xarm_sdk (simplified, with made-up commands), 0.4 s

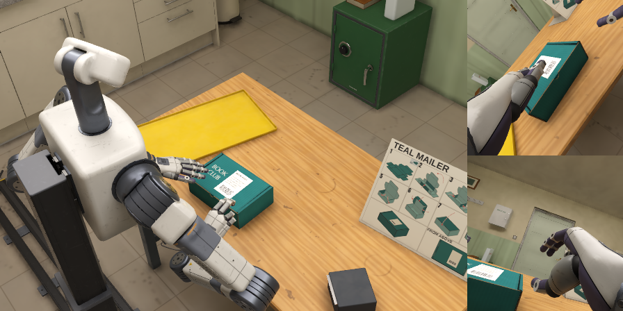R 353 -46 153, 82 42 -39, 45 -5 89, 50, tips 15 14 124, 24 79 125, 6 79 125, -10 40 66, -22 39 60. L 301 170 116, 16 -5 -99, -93 33 -17, 27, tips 55 -104 75, 26 -138 103, 4 -154 102, -18 -145 97, -40 -123 86. Base. Camera -227 -1106 1500, 37 63 -68, 83 -56 -6
right.set_servo_cartesian([352.9, -45.6, 153.2, 113.7, -13.3, 111.4])
right.set_gripper_position(442)
right.move_thumb(15.0, 14.0, 124.3)
right.move_index(24.0, 78.9, 125.5)
right.move_middle(6.2, 79.0, 125.1)
right.move_ring(-9.6, 40.0, 66.1)
right.move_little(-21.7, 38.7, 59.7)
left.set_servo_cartesian([301.4, 169.8, 116.3, -170.3, 0.6, -109.8])
left.set_gripper_position(239)
left.move_thumb(55.2, -103.9, 74.7)
left.move_index(26.2, -138.1, 103.3)
left.move_middle(4.2, -153.6, 102.2)
left.move_ring(-17.8, -144.6, 97.4)
left.move_little(-39.7, -122.9, 85.5)
base.move(0.0, 0.0, 0.0)

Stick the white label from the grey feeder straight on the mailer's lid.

right.set_servo_cartesian([352.9, -45.5, 152.7, 113.7, -13.3, 111.3])
right.move_thumb(15.1, 14.1, 124.4)
right.move_index(23.9, 78.9, 125.4)
right.move_middle(6.1, 79.1, 125.1)
right.move_ring(-9.6, 40.0, 66.2)
right.move_little(-21.1, 39.1, 59.5)
left.set_servo_cartesian([272.8, 209.1, 136.9, -170.4, 0.7, -109.8])
left.set_gripper_position(253)
left.move_thumb(55.1, -103.9, 74.8)
left.move_index(27.2, -143.6, 96.8)
left.move_middle(4.2, -155.6, 100.2)
left.move_ring(-18.1, -144.4, 97.4)
left.move_little(-39.7, -122.7, 84.8)
base.move(0.0, -0.2, 0.0)
